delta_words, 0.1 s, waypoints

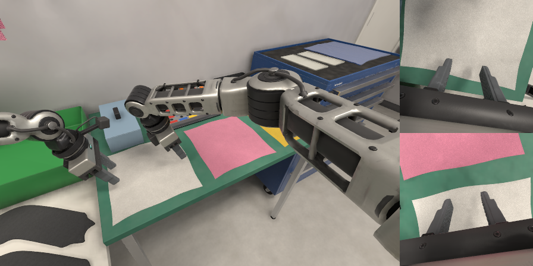R -68 415 415, 34 93 17, 46 0 -89, 49. L -246 415 323, 33 93 17, 47 0 -88, 49. Base. Head -20 40. Camera 465, 0 64 77, 100 0 0

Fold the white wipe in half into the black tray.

R down 21 tipleft 1 L down 22 away 2 tipaway 0 B500500500 E500501
